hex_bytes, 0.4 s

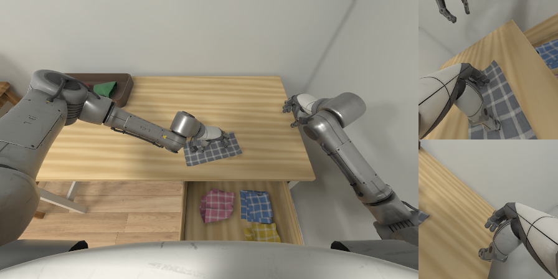R 318 532 464, -2 99 16, -14 -17 98, 51, tips 13 17 134, 25 84 135, 7 84 135, -11 84 132. L 21 687 415, 1 100 1, -94 2 -35, 92, tips 10 3 134, 25 -105 136, 6 -106 135, -11 -100 131. Base. Head 0 56. Camera 1522, 0 83 56, 100 0 0

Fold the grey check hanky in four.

8008008008008008008348008008008008008008008008008008008008108088018087FE7A221A800800800800800800800800800800800800800800800800800
